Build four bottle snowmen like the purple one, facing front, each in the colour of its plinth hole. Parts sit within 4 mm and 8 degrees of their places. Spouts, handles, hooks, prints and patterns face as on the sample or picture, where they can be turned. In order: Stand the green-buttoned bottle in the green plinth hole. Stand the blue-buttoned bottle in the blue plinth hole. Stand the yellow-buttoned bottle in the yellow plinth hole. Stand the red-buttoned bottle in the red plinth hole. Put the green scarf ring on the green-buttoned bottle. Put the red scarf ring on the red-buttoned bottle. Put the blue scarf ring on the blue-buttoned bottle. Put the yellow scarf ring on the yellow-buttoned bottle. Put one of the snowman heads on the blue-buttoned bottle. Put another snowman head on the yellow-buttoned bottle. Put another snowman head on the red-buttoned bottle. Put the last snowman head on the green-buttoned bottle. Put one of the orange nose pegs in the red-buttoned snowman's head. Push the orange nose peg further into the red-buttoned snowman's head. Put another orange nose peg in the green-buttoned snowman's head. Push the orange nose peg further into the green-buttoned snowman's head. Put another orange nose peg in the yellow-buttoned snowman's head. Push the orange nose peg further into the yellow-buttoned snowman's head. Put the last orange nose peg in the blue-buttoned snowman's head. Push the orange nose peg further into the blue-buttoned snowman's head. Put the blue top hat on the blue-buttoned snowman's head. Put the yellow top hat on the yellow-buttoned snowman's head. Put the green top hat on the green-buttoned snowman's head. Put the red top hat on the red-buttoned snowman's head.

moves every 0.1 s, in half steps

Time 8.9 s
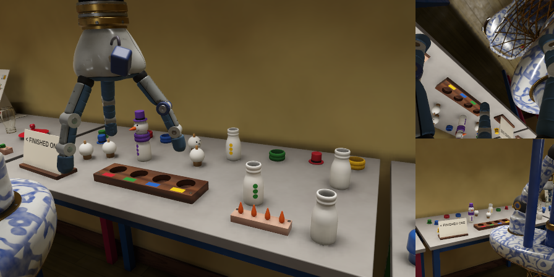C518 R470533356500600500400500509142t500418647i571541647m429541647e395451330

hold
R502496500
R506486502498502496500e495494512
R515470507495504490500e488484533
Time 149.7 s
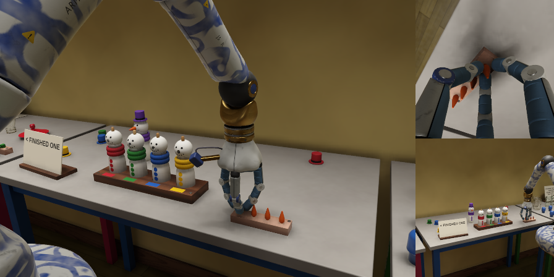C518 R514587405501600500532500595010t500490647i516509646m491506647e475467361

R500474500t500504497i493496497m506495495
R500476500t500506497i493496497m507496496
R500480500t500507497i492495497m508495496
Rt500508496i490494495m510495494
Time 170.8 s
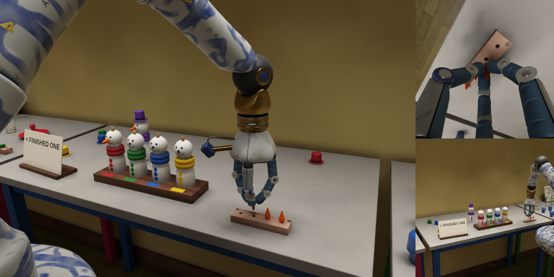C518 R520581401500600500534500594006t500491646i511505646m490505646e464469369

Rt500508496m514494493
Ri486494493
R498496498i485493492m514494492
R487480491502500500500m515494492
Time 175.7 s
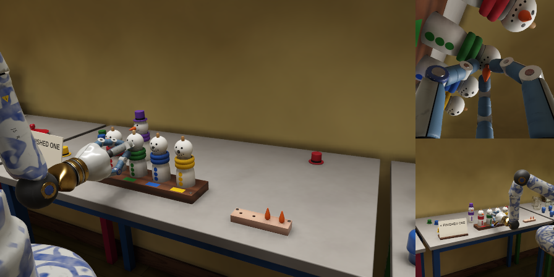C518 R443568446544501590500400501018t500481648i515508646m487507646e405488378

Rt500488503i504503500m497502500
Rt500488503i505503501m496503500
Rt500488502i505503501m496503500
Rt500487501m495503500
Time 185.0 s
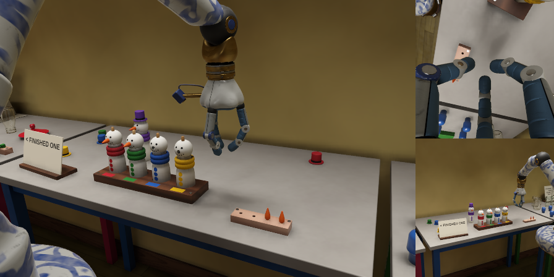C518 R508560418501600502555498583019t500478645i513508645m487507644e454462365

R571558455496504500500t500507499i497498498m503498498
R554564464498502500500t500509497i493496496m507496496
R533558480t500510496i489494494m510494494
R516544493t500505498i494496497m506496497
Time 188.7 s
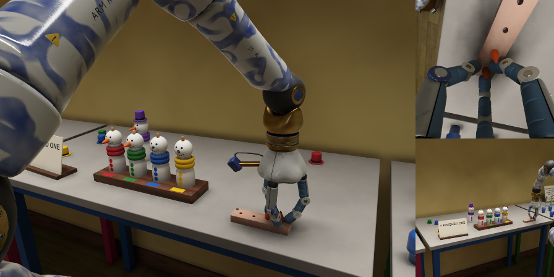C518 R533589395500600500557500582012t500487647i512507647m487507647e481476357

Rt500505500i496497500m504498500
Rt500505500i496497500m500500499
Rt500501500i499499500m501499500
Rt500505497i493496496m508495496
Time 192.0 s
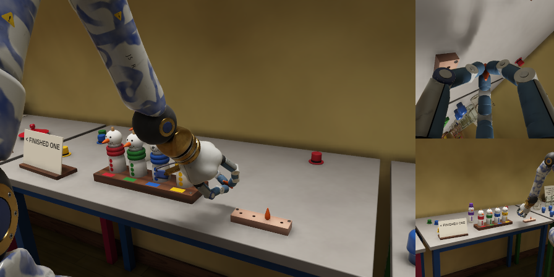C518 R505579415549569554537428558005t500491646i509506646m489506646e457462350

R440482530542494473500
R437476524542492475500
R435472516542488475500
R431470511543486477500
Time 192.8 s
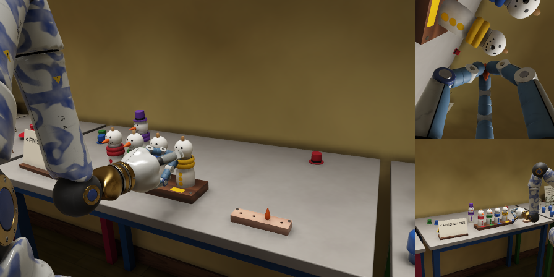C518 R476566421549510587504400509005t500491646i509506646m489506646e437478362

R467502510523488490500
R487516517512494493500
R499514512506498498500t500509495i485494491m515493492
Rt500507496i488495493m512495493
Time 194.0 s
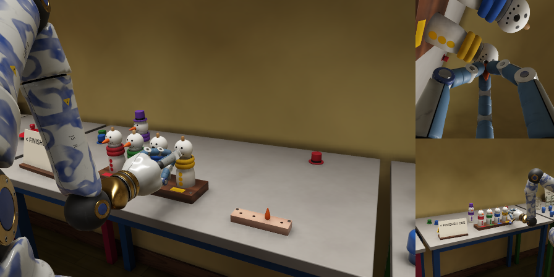C518 R475568427545501589500400501006t500491646i510506646m489506646e435487367

R505498510496500502500
R505500510496500502500
R505498508496500502500
R505498508
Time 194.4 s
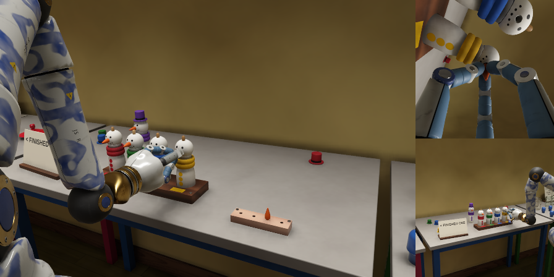C518 R476568429545504589502400504006t500491646i510506646m489506646e437485366

R504498504498500500500
R502500502
hold
hold
Rt500495499i504502500m496502500
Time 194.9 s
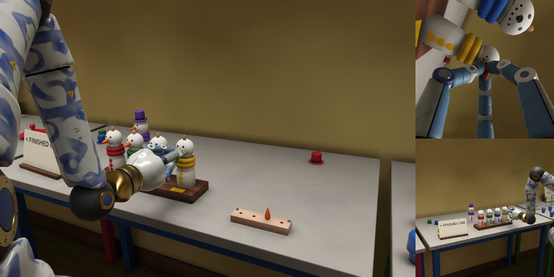C518 R477568429545505589502400504006t500491646i510506646m489506646e437485366

Rt500495500
Rt500488504
R500500500t500488504i503502500m496502500
Rt500488503i504502499m496502499
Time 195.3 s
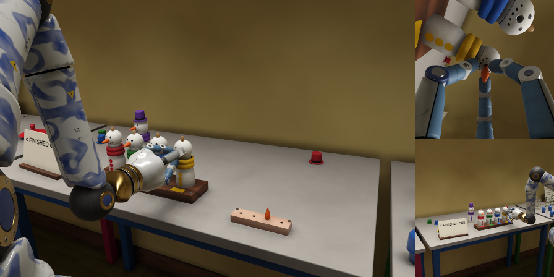C518 R477568429545505589502400504019t500480649i513508646m485509646e437485366

Rt500488503m496503500
Rt500488503i505503501m495503501
Rt500488502i506503501
Rt500487501
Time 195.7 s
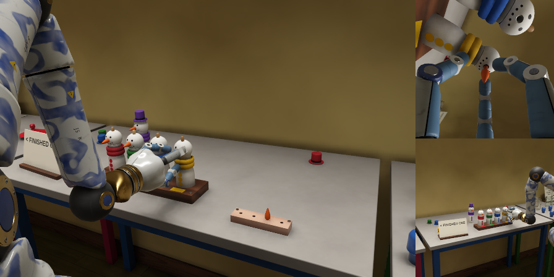C518 R477568429545505589502400504037t500465652i519511646m480512646e437485366

Rt500487500
Rt500487500
Rt500487499
R498496498t500478497
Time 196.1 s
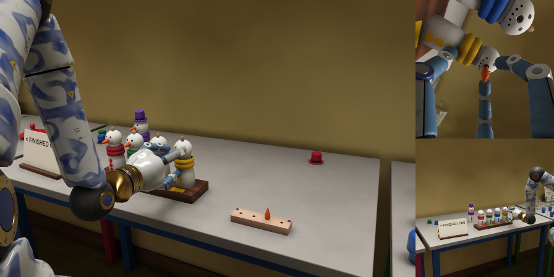C518 R477568429545505589502400504051t500448652i521512646m479512647e437485366

R493478488498500502500t500478496
R487458479496500506500t500483496
R475454490487498519500t500489497
R466464506478496534500t500493499
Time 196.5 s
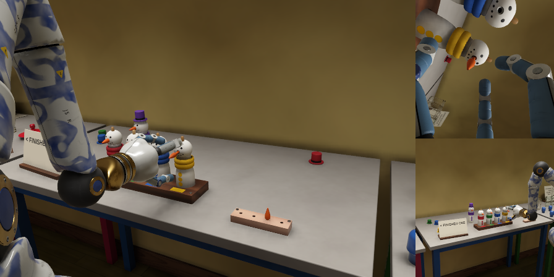C518 R473561427543512589509401509067t500425648i521512646m479512647e438474359

R460480525473492540500t500495499
R457494541469488540500t500495499
R453498549467486538500t500494498
R453494549464484534500t500495499
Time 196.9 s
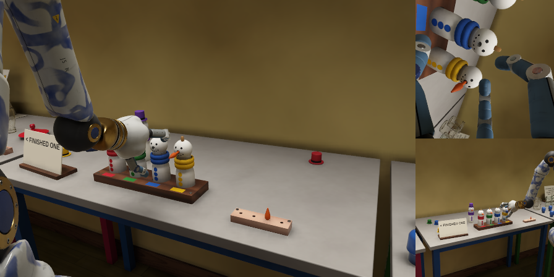C518 R463559435529542586535412531072t500417646i522512646m479512647e445459346

R457486545460482531500t500495498
R467478538458482529500t500495498
R480466527455482523500t500495498
R493458518451482517500t500497499
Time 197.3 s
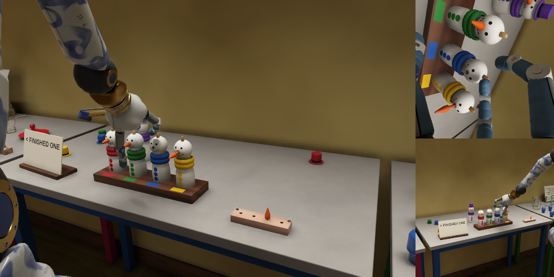C518 R455556443507570571546435560076t500411644i522512646m479512647e450455340

R512450505449484511500
R538450493448490503500
R561456484450496497500
R577470481452502495500
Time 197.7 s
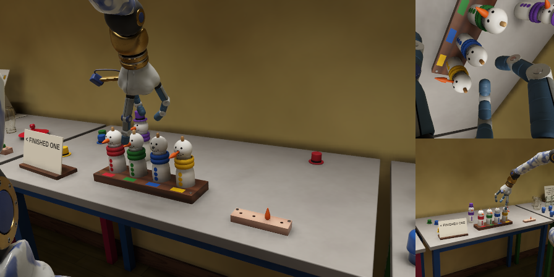C518 R462545441499592540542464583077t500410643i522512646m479512647e448456342

R585498486455506493500
R584530494461508491500
R567558508474508494500
R543574515486504497500
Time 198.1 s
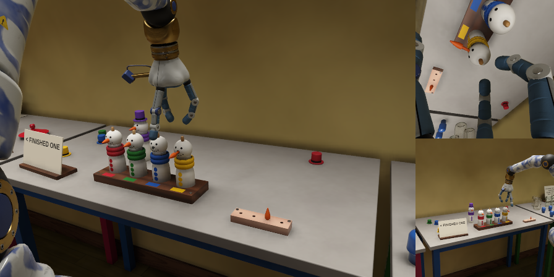C518 R479550439504599514545486588077t500410643i522512646m479512647e453467355

R521566515494502498500
R509546509
R504522506500500498500
hold
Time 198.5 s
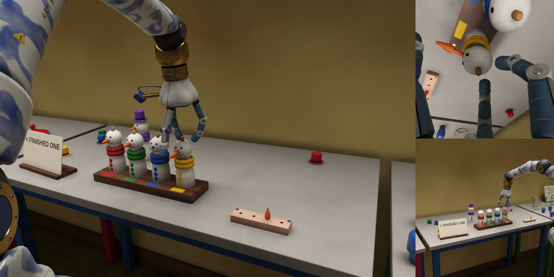C518 R482561441505599510546488588077t500410643i522512646m479512647e454474361

R500500500
hold
R500502500
R500514498
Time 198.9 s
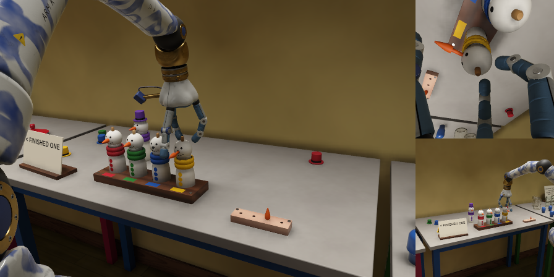C518 R482561441506599510546488588077t500410643i522512646m479512647e454474361

R498524496500502500500
R498524496
R498520498
hold
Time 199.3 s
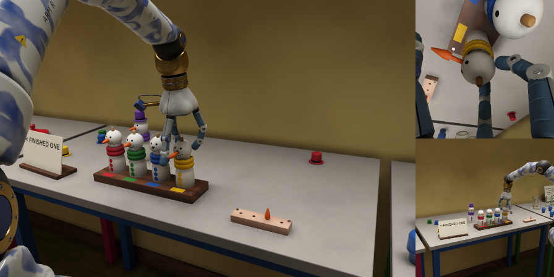C518 R482566441506599510546488588077t500410643i522512646m479512647e454475362

hold
R500500500
hold
hold
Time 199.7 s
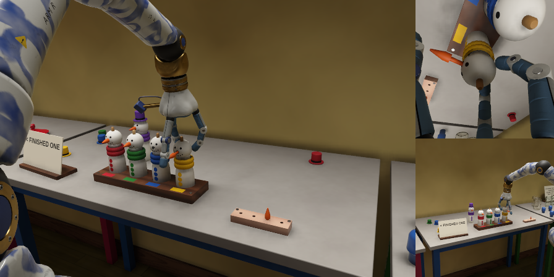C518 R482566441506599510546488588077t500410643i522512646m479512647e454475362

Rt500502501
Rt500507502
hold
Rt500508501
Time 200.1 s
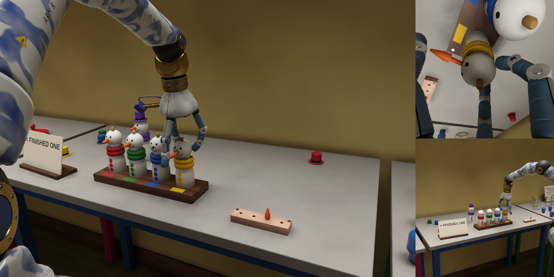C518 R482566441506599510546488588073t500416645i522512646m479512647e454475362

Rt500510501
Rt500511501
Rt500513501
Rt500514500m499500499
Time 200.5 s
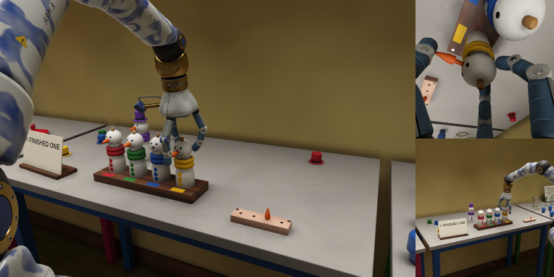C518 R482566441506599510546488588065t500428646i522512646m479513647e454475362

Rt500515499
Rt500515499i499500501
Rt500508500m500498500
Rt500498502m501497500
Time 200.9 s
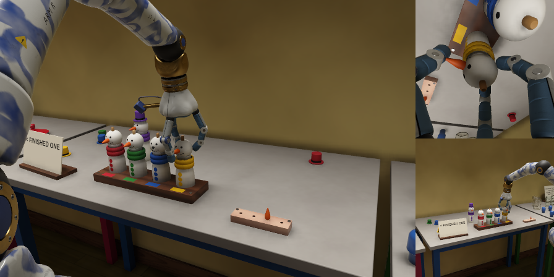C518 R482566441506599510546488588056t500443646i522513647m477514646e454475362

Ri499498500m502496501
Rt500494501i499497499m504495500
Rt500491500i500499499m505496500
Rt500488498m504498499
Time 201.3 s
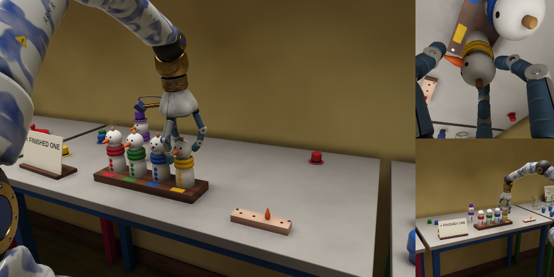C518 R482566441506599510546488588059t500435647i521511647m480510647e454475362

Rt500496499i500501499m503501498
Rt500504500i500501500m500504498
Rt500507500m497506498
Rt500505500m496503500
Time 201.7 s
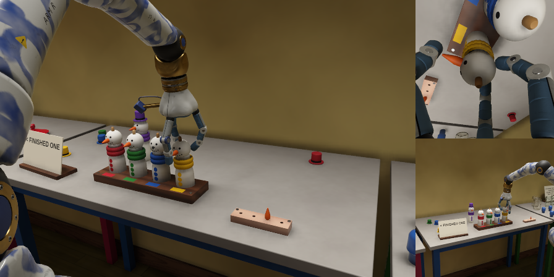C518 R482566441506599510546488588060t500434647i521512646m481513645e454475362

Rm497500501
Rt500496500i506503500m494501502
Rt500498501i509505500m489505501
Rt500498502i509505500m490505501
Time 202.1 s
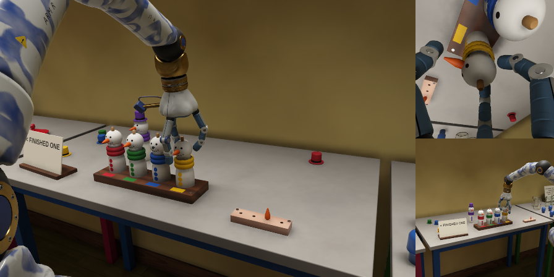C518 R482566441506599510546488588069t500433647i526515647m474515647e454475362

Rt500498501i510506500m490506500
Rt500495500m492504500
Rt500494500m495503500
Rt500494500
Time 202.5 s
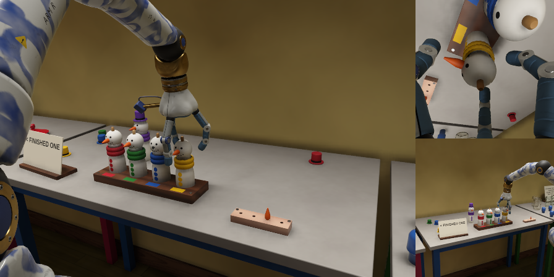C518 R482566441506599510546488588087t500428648i535520647m464521647e454475362

Rt500494500
Rt500493499
Rt500493498
hold
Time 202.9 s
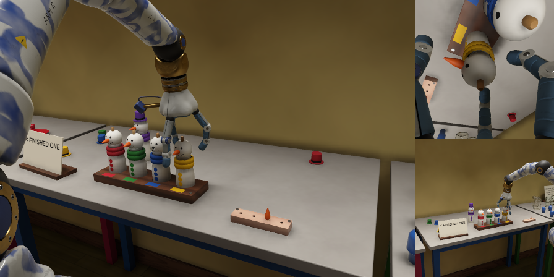C518 R482566441506599510546488588094t500420647i536521647m463521647e454475362

hold
R498496494
R495490490
R495474492
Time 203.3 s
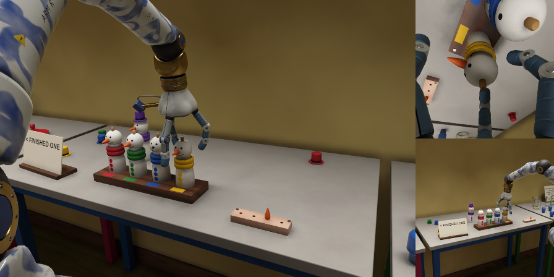C518 R481565440506599510546488588095t500417646i536521647m463521647e454474361

R498464496
R500474498
hold
hold
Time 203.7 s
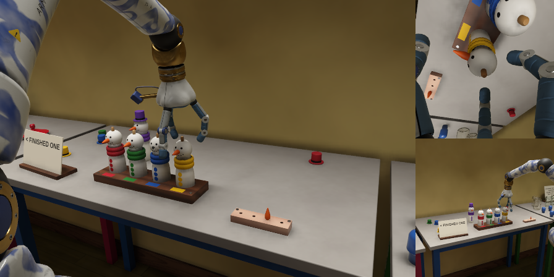C518 R481560439506599510546488588095t500417646i536521647m463521647e453472359

hold
R504476498t500517501i495497500m505497500
R511456491t500523501i490494500m510494500
R534460470500502502500t500522500i490494500m511494500
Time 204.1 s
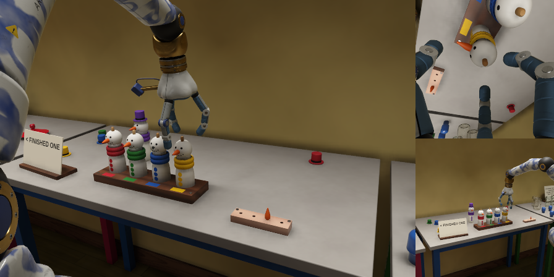C518 R483555437506599511546488588073t500436647i530517647m469518647e454470358

R557476450498502502500t500517499i489494500m511494500
R572496437496500502500t500515500i489494500m511494500
R576514433494500502500t500512500i495497500m505497500
R578526431494500502500t500512500i495497500m505497500
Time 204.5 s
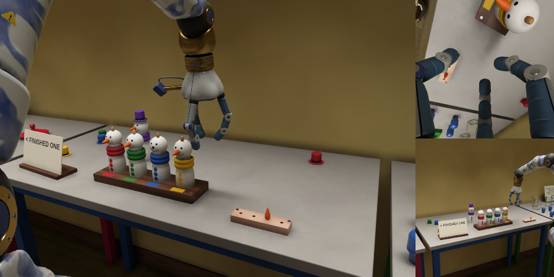C518 R498555424504600508547491588045t500455647i520511647m479512647e460464352

R576530433494500502500t500512500
R574536433492500505500t500512500i498499500
R574540435492500503500t500512500
R572544437492500503500t500513500
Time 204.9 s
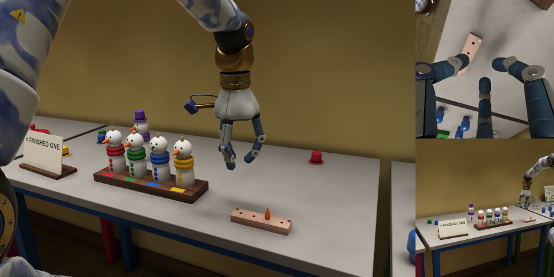C518 R515563409501600503547496588032t500470647i517510647m482511647e469463349

R566550441494500502500m501499500e535516508
R555556450496500502500t500503498i495497497m506496497
R542554463t500502500i500500499m500499500
R525546478498500500500t500503499i498499499m502499499
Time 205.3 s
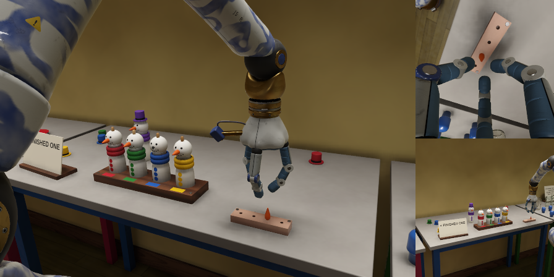C518 R526575399499600501547499588023t500477646i515509645m484509646e477467351

R511536489t500507498i494497497m506497497
R504520496t500510496i488493495m512494494
Rt500508497i490494495m510494495
Rt500495502i506503503m493504503
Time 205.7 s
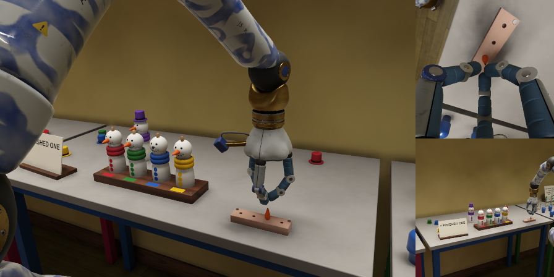C518 R526579398499600501547500588004t500486643i507504642m493504642e479469352

Rt500494504i511506505
R500500500m491506504
R500508500
R500514500498500498500
